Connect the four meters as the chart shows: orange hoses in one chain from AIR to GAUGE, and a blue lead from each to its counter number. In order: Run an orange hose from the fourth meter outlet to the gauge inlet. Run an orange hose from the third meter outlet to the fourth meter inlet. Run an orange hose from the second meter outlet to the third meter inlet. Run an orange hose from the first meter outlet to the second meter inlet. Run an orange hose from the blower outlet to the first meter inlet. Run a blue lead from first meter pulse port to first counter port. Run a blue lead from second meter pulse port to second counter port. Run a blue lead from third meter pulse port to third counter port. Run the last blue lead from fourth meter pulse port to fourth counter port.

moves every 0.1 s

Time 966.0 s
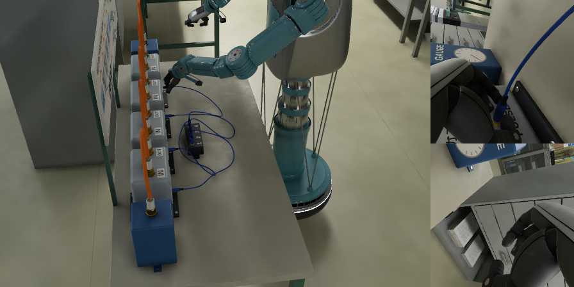C539 R472759791492584554401500486013t518527606i517567607m506544574e529707835 L440788700446584492513499401010t518471606i518435608m506456577e517720636

Lt500496500i501506500
Lt500496500
Lt500496500i501506500
Li501506500
Lt500498500i500503500
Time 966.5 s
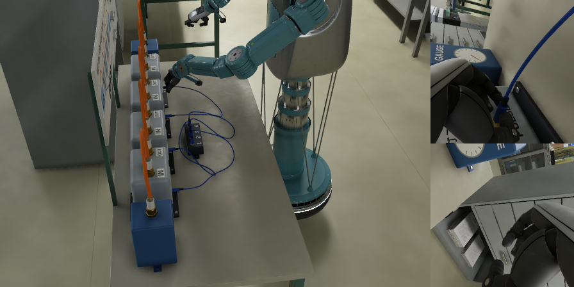C539 R472759791492584554401500486013t518527606i517567607m506544574e529707835 L440788700446584492513499401002t518466607i519442609m506456574e517720637

Lt500499498i500504497
Lt501490494i502511492m500500497
Lt502482489i504518487
Lt503480488i504518487m500500497
Lt503481489i504518488m500500497
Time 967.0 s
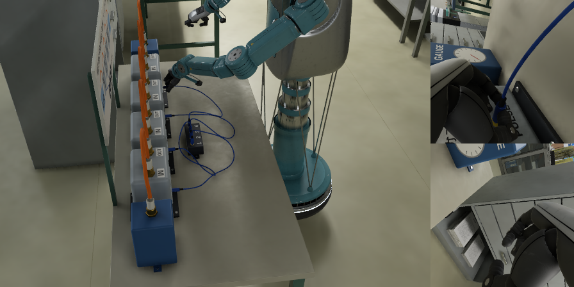C539 R471759791492584554401500486013t518527606i517567607m506544574e529707835 L440788700446584492513499401000t517464604i519445607m506456571e517720637

Lt502486494i503515492m500500497
Lt502490496i502511494m500500497
Lt502493497i502509495m500500497
Li502510494m500500497
Lt501492496m500500497
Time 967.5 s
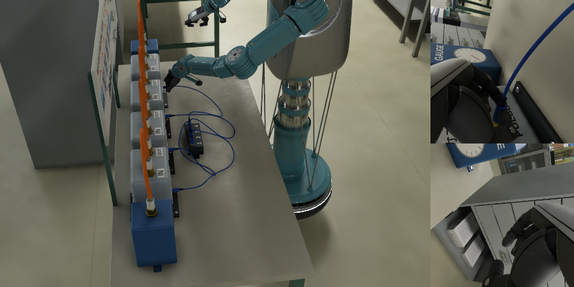C539 R472759791492584554401500486013t518527606i517567607m506544574e529707835 L440788700446584492513499401000t518465605i520445608m506456567e517720637

hold
Lm500500497
L500499499
hold
hold
L499500500
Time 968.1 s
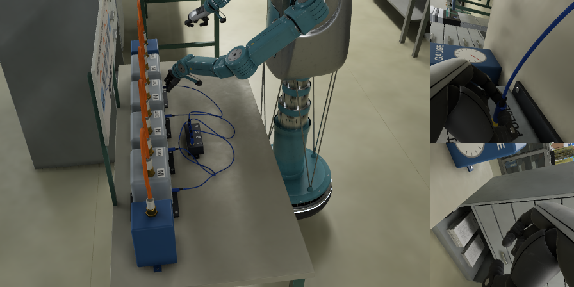C539 R472759791492584554401500486013t518527606i517567607m506544574e529707835 L440788700446584492513499401000t517465605i519445608m506456563e517720636

L498501500
L495500499
L492498498t502490496i502512493m500499500
L489497496t502488494i502514491
L488497495t501485493i503515490
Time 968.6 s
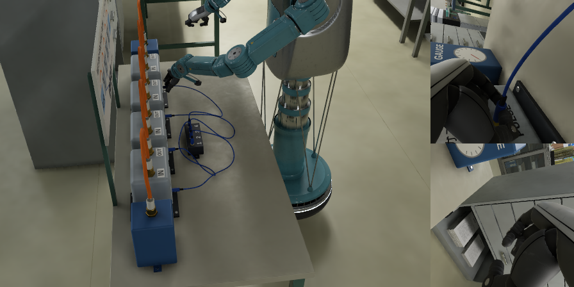C539 R472759791492584554401500486013t518527606i517567607m506544574e529707835 L439788700446584492513499401000t519465605i519445607m506455563e517719638

L486496494t501483491i504517489
L484494494t501481490i504518488
Lt501481489i504519487
L488494494501499501500i504519488
hold
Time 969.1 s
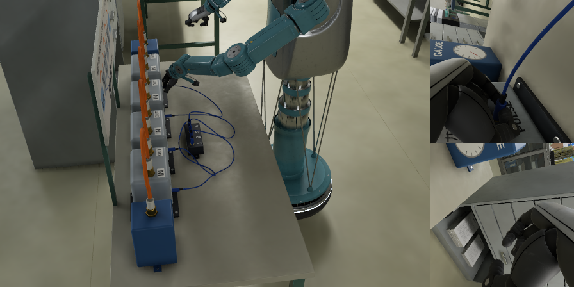C539 R472759791492584554401500486013t518527606i517567607m506544574e529707835 L437788699447584493512499401000t521463603i519445606m506455563e516719640

hold
L493495496e496494498
L496497498
L499498499
L502499500
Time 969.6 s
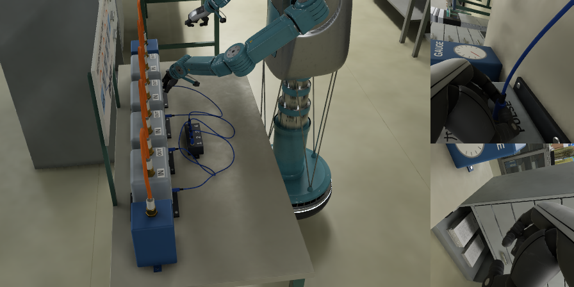C539 R472759791492584554401500486013t518527606i517567607m506544574e529707835 L438789699446584493513500401000t520463604i519445607m506455563e516718638

hold
L501499501
Lt501485492i504517488m500500499
Lt501489495i503514491m500499498
Lt500493498i502510494
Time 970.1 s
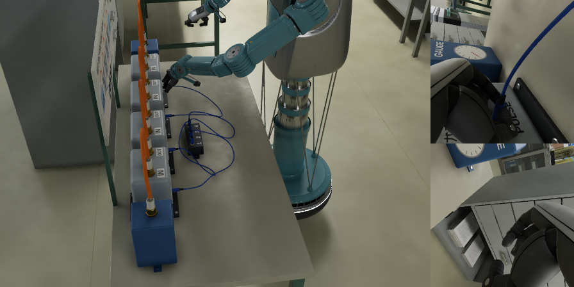C539 R471759791492584554401500486013t518527606i517567607m506544574e529707835 L438789699446584493513500401000t519463604i519445608m506455562e516718638

hold
Lm500500501
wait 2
Lt500496498i501505497
Lt500499500i500501500m500500499
Lt500501500i500499500
Lt500502500i500499499
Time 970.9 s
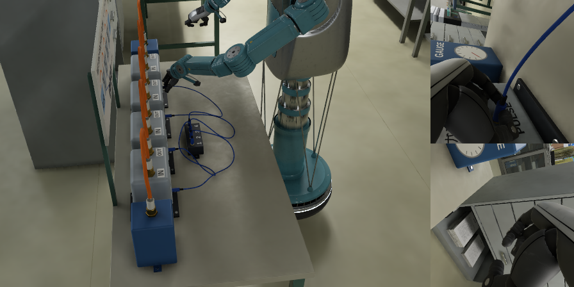C539 R472759791492584554401500486013t518527606i517567607m506544574e529707835 L438788700446584493513500401001t519465605i519443609m506454561e516718638

Lt500503500i500498499
Lt500503500i500497499m500500501
Lt499505501i499494499m500501505
Lt499503501m500500507
Lt499500501i499498500m500502509
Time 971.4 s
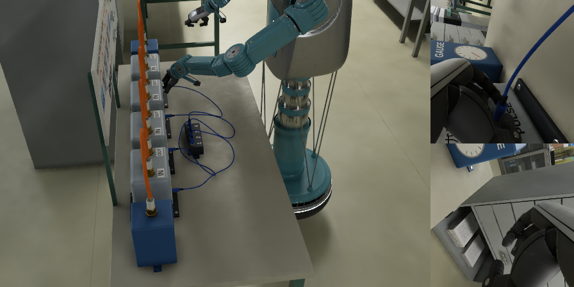C539 R472759791492584554401500486013t518527606i517567607m506544574e529707835 L438788700446584493513500401009t518471606i518437608m506455565e516718638

Lm500501508
hold
hold
L502497500t500503500i500496500m500500502
L505491501
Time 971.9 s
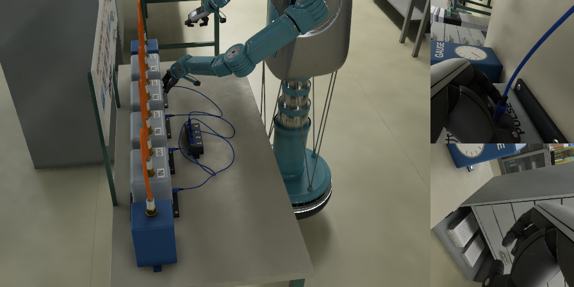C539 R472759791492584554401500486013t518527606i517567607m506544574e529707835 L439788700446584493513500401008t518470606i518437608m506456573e516718638

L511481501
L517472502
L523467502
L530466503
L534466504
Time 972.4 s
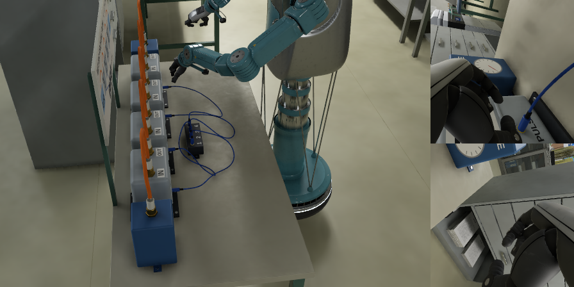C539 R472759791492584554401500486013t518527606i517567607m506544574e529707835 L449774701446584493513500401012t518472606i518433608m506456574e519717626

L535466505
L536467505
L537467505
L536466505
L536467505
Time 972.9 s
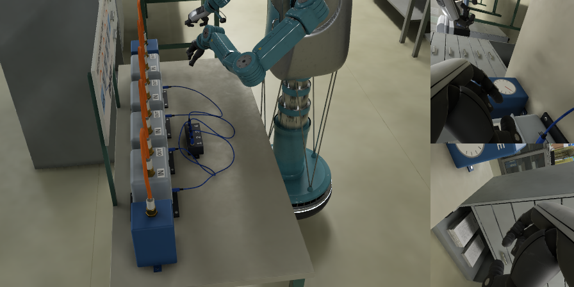C539 R472759791492584554401500486013t518527606i517567607m506544574e529707835 L468755704446584493513500401012t518472606i518433608m506456574e523715617

L528474504
L514488502
hold
hold
hold
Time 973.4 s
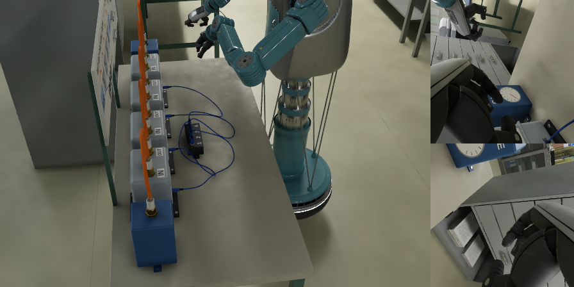C539 R472759791492584554401500486013t518527606i517567607m506544574e529707835 L475749705446584493513500401012t518472606i518433608m506456574e524714616

hold
hold
hold
hold
hold
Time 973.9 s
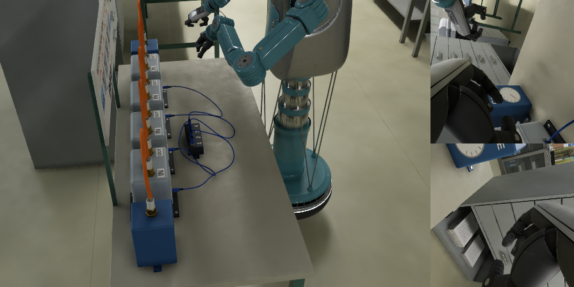C539 R472759791492584554401500486013t518527606i517567607m506544574e529707835 L475749705446584493513500401012t518472606i518433608m506456574e523714616

hold
hold
hold
hold
hold
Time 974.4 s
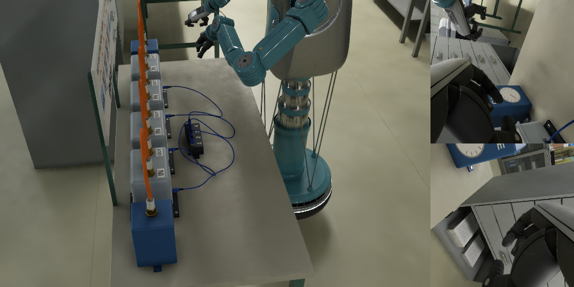C539 R472759791492584554401500486013t518527606i517567607m506544574e529707835 L475749705446584493513500401012t518472606i518433608m506456574e523714616

done
